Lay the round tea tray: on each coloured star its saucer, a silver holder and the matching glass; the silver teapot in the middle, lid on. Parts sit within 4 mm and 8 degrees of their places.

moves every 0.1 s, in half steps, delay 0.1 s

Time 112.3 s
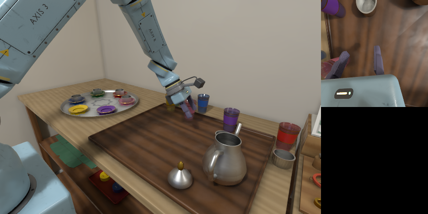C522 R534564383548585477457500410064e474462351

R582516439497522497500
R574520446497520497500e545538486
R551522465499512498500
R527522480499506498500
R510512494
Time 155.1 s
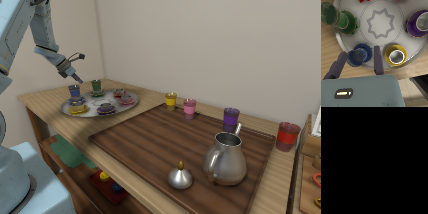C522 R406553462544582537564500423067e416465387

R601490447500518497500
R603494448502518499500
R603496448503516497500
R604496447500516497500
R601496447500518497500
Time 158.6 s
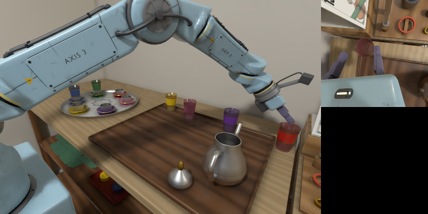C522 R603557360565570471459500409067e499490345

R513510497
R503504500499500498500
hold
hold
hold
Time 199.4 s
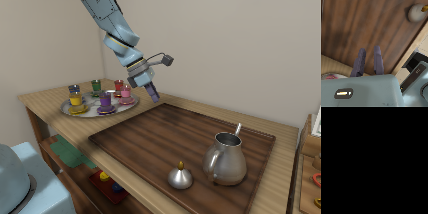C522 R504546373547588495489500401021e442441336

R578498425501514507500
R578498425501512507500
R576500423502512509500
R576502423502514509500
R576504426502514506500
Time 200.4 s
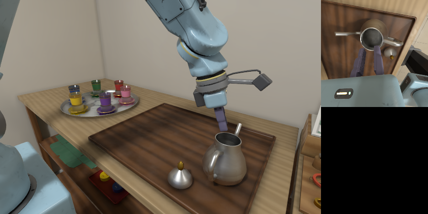C522 R543549337532594489467500405021e466449321

hold
R500500500
hold
hold
hold
R503512500
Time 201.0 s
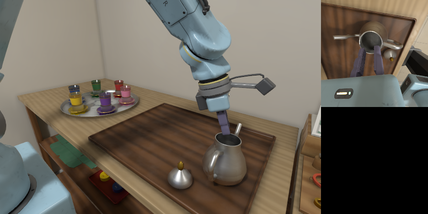C522 R543550336532594489467500406021e468450321

R504526499
R509536495
R511540491
R509534492
R506524495500500500513
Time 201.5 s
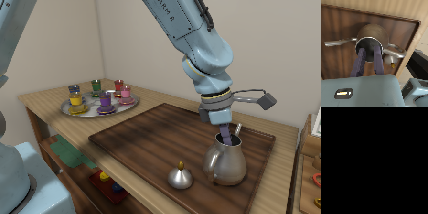C522 R546559334532594489467500406021e474454322

R503510497
hold
hold
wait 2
R501486502
R500470503
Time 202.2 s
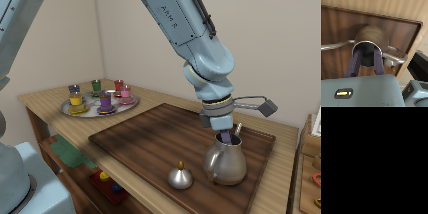C522 R546560334532594489467500406030e475455322

R494454508
R481448518
R461452541500498500500
R443460563
R435468575500498500500
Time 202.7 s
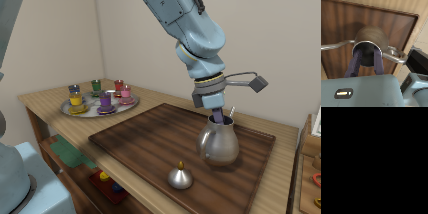C522 R540549341532594489468500405030e467449322

R429472577500498500500
R428474579500498500500
R427476582
R427478582500498500500
R428478579500496500500
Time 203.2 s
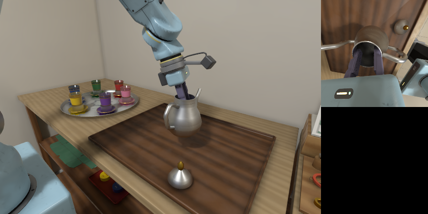C522 R520542362532594489469500405030e453444330

R428480579
R427480582502498499500
R427480582502498499500
R428480579500498500500
R429482580500496500500e487500522
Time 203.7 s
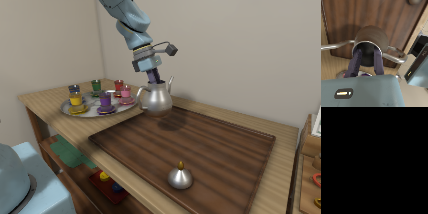C522 R500537384533594490471500404030e444441336

R427484582e491504523
R429484580
R426484580500498500500
R426484580500496500500
R427484582
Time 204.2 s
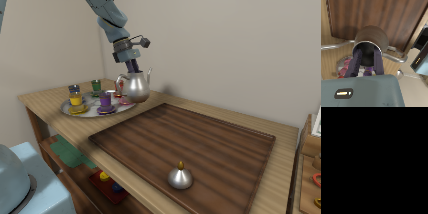C522 R480533406533594490474499404030e441443344

R427488582
R429490580501498502500
R426492580500496500500
R425494581502496499500
R427496582
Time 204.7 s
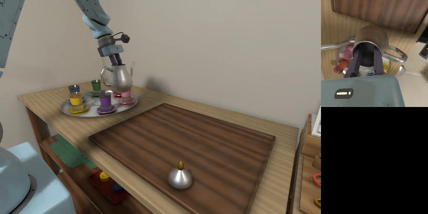C522 R459531429533594491476499403030e438447358

R429500580500498500500
R429506580500498500500
R425512581
R428518579500496500500
R429528577
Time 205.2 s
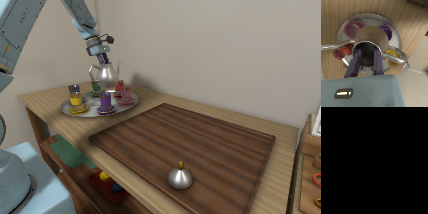C522 R439533451533594492478500403030e432458376

R437544571
R443560563503498500500
R459574545
R473578527500498500500
R489562512
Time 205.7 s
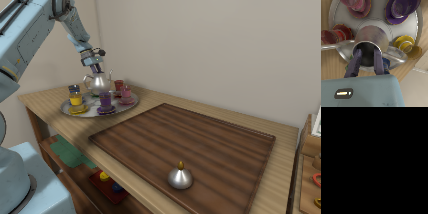C522 R424549467533594493480500402030e424474394

R498540504
R502516499
hold
hold
hold
hold
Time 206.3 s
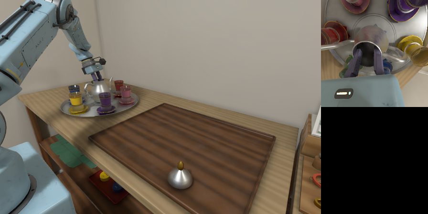C522 R423557468534594493480500402030e424479398

R497504500497504500500
R496512501496508501500
R497516503496506501500
R500512500
hold
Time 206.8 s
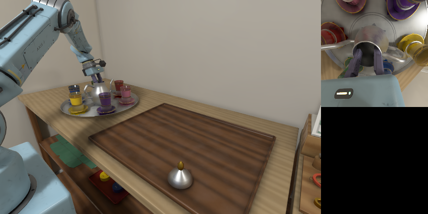C522 R423560469533594489476496403030e423482400

R500500500
hold
hold
R500500500500500500490
hold
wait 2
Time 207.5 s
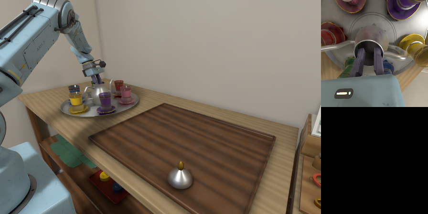C522 R423561469533594489476497403020e423483400

R500500500
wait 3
R497486505
R493472511
R489456509e496492495
R493448501500502500500
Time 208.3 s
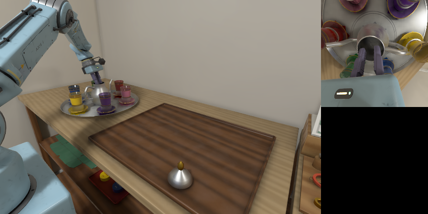C522 R422556470533594489476497403020e422483400

R512454477500504500500
R531470450500508500500
R551482426500512500500
R559490412502514499510
R562496406500516500500
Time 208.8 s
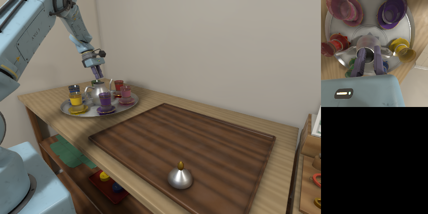C522 R429547458532594487469497405020e427472392

R561500407500516500500
R561502410500514500500
R561502407500514500500
R561504407500516500500
R561506407500516500500
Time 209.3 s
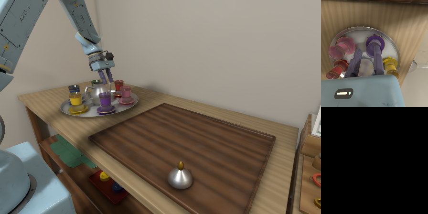C522 R446548432530594483456498410030e436457374

R561506407500516500500
R562506406500516500500
R562508409500514500500
R562508409500514500500
R561508407500514500500
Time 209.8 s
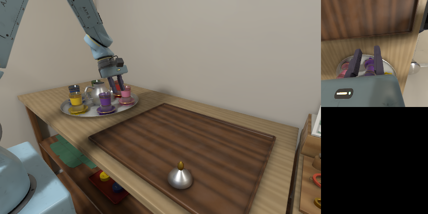C522 R464550407527594479443498418030e440448358

R561508407500516500500
R561510407500516500500
R561510410500514500500
R561510407500514497500
R561510407500516497500e519496461
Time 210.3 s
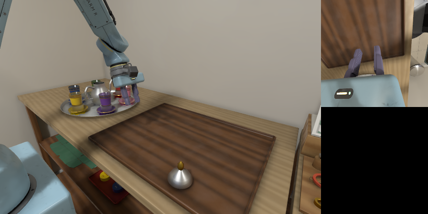C522 R481552381524594476432499427030e444444346

R561512407500516500500
R562512409500514500500
R561512410500514500500
R561514407500514500500
R561518410500514500500
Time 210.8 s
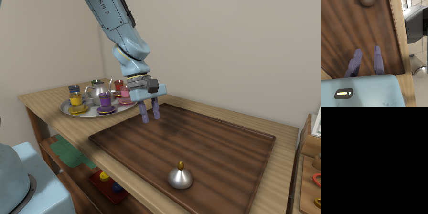C522 R498556356521594473422499437030e450443336

R561520410499514498500
R557522416500514497500
R551526424502512499500
R536526444500510500500
R521524469
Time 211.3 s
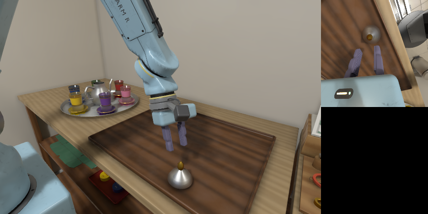C522 R513562333517594471415500448030e460447330

R507514489
hold
hold
hold
hold
R503508500
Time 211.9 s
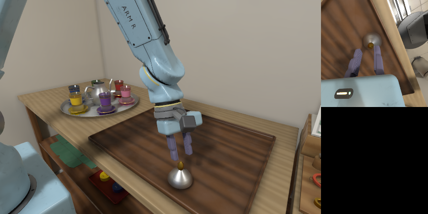C522 R515565330517594471414500449030e464449330

R504516502
R504528502
R503536500
R503532503
R501520502
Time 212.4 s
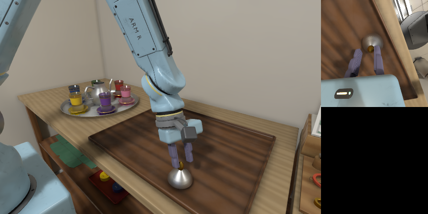C522 R516571331517594471414500449030e468452332

R500510500
hold
hold
R500498500500500500470
hold
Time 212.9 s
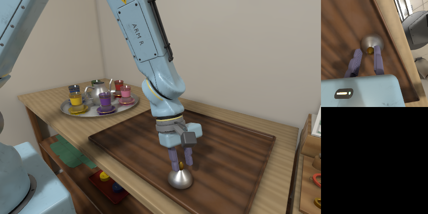C522 R516573331517594471414500449030e470453334

hold
hold
hold
hold
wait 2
R500486500
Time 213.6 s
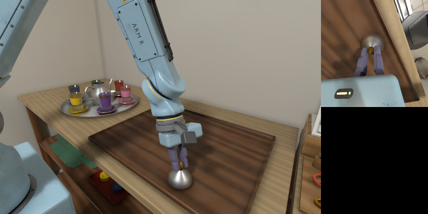C522 R516573331517594471414500449015e470453334

R500470503
R494458508
R487454522500498500500
R469456547500492500500
R454460570500488500500
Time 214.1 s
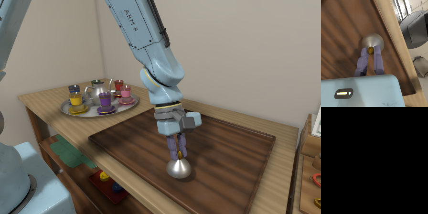C522 R514565333517594471414500448015e464449331

R446466582500486500500
R444472586500486500500
R443476587500486500500
R443478587500486500500
R443478587500486500500
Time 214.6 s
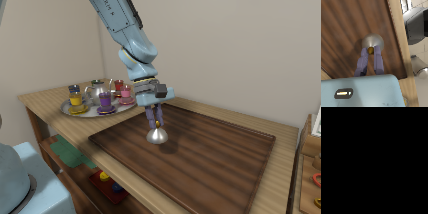C522 R500556355522594473422500438015e451444336

R444478589500486500500
R444480589500486500500
R443480587500486500500
R443482587501486502500
R441482588501486502500
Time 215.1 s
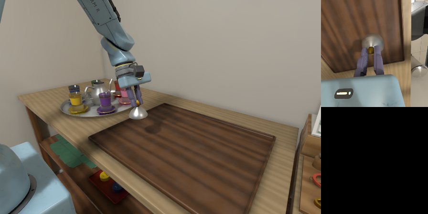C522 R484550379525594476431500428015e443443342

R443482587500486500500
R443482587500486500500
R444484589500484500500
R444484589500484500500
R439484590500486500500
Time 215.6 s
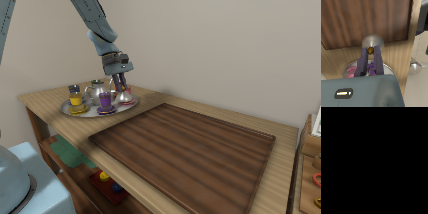C522 R467545403528594480442500419015e440445352

R441484588500486500500
R444484589500486500500e497524549
R442484590500486500500
R441486588500484500500
R441488588500484500500
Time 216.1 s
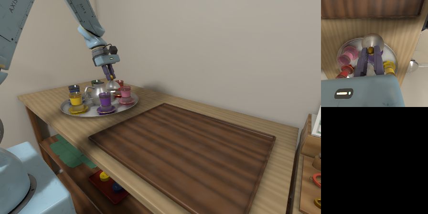C522 R451540428530594484454500411015e438452366

R441488588500486500500
R442490590501486502500
R441490588503486500500
R441494588502486499500
R443500587500486500500
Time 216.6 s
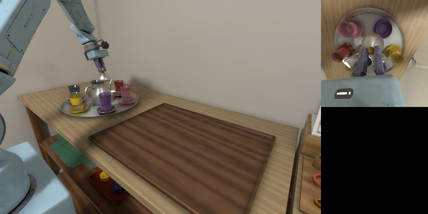C522 R434537453532594489467500406015e430462382

R450504578500486500500
R464510554500490500500
R480514529
R495510512502498499500
hold
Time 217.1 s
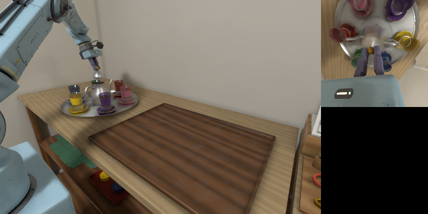C522 R423539470533594491476500403015e421476396

hold
R500500500
hold
hold
hold
R499520498497500500500
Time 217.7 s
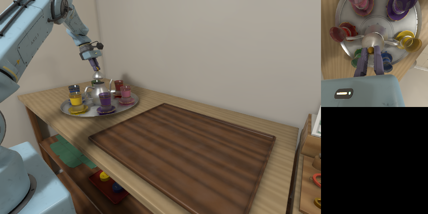C522 R423539470534594492476500403015e421476396

R496540498496500501500
R497542500
R499528498
R499514498
hold
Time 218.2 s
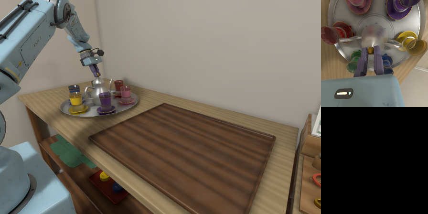C522 R422548470533594490476499403015e422479398

hold
R500502500500500500515
hold
hold
hold
hold
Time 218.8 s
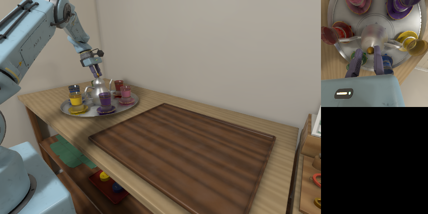C522 R422548470534594491476499403030e422479398

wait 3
R500488497
R499472493
R498452494
R496436498499500498540
R487418503497500490540
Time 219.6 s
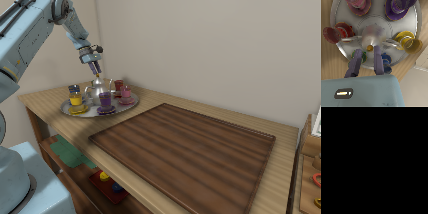C522 R422540469534594491476499403030e420475395

R474408506496500483540
R459420511492500475535
R456440513491500471500
R462464511494500477500
R474480503497500484500
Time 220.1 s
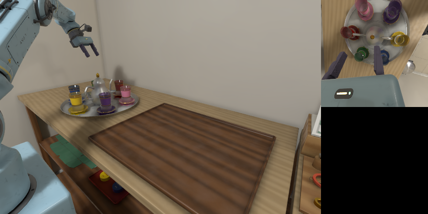C522 R414521471549586486476498403072e405479398

R490492501
hold
hold
R501502502
hold
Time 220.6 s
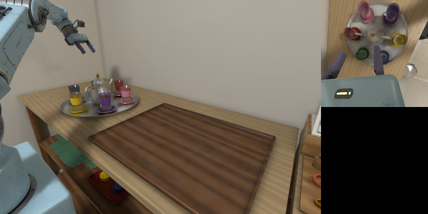C522 R411518471555582485476499403072e400483400

hold
hold
hold
hold
hold
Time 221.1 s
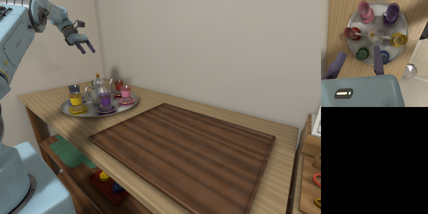C522 R411518472555582485476499403072e400483400

hold
hold
hold
hold
hold
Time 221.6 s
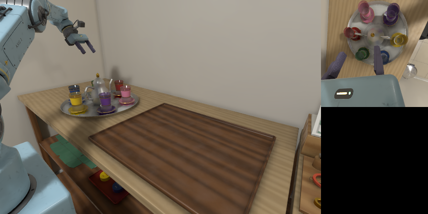C522 R411518472555582485476499403072e400483400

done
